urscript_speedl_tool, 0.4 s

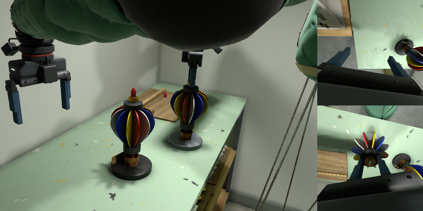R 142 287 1026, 0 100 0, -2 0 -100, 39. L -253 257 602, 1 100 0, 61 0 80, 110. Base. Camera 547, 2 35 93, 100 -6 0

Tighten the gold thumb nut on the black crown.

speedl(in_tool([-0.001, 0.000, 0.000, -0.01, 0.00, -1.49]), a=5) # right
rq_move(254) # right
speedl(in_tool([0.000, 0.000, 0.000, 0.00, 0.00, 0.00]), a=5) # left
rq_move(0) # left
set_base([0.000, 0.000, 0.000])
